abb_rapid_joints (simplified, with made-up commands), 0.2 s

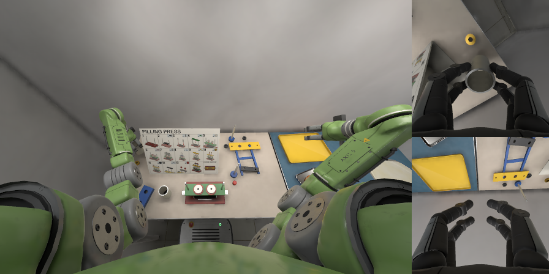R joints 49 -17 79 75 141 152 -7, 436 -464 1197, 50 0 -87, 0 100 0, 24, tips 18 -20 147, 18 20 147, -18 20 146, -18 -20 147. L joints 27 13 42 46 136 124 -20, 527 420 962, 0 1 -100, 64 77 1, 31, tips 19 23 146, 18 -24 146, -18 -24 146, -18 25 146. Torso joints 840. Base. Camera 99 -6 1675, 56 0 -83, -1 -100 0
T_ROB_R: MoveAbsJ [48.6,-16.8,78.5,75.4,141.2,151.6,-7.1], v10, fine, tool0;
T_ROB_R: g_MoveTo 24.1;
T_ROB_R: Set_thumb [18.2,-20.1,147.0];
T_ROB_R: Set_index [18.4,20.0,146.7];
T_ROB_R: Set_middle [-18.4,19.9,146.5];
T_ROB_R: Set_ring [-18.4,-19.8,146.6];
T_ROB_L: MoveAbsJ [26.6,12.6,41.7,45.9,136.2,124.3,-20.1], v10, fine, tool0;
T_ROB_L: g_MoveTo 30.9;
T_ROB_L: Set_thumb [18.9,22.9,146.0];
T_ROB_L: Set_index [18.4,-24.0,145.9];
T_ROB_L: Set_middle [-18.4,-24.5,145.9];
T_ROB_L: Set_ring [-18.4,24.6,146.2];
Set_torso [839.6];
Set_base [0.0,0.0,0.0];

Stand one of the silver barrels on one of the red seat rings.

T_ROB_R: MoveAbsJ [48.3,-16.6,78.3,75.2,141.2,151.4,-7.0], v40, fine, tool0;
T_ROB_R: g_MoveTo 24.5;
T_ROB_R: Set_index [18.4,20.3,146.8];
T_ROB_R: Set_middle [-18.4,19.6,146.8];
T_ROB_R: Set_ring [-18.4,-20.1,146.7];
T_ROB_L: MoveAbsJ [26.6,12.9,41.5,45.6,136.3,124.3,-20.0], v40, fine, tool0;
T_ROB_L: g_MoveTo 16.1;
T_ROB_L: Set_thumb [18.8,8.5,140.9];
T_ROB_L: Set_index [18.4,-3.3,138.5];
T_ROB_L: Set_middle [-18.4,-3.1,138.3];
T_ROB_L: Set_ring [-18.4,2.7,138.7];
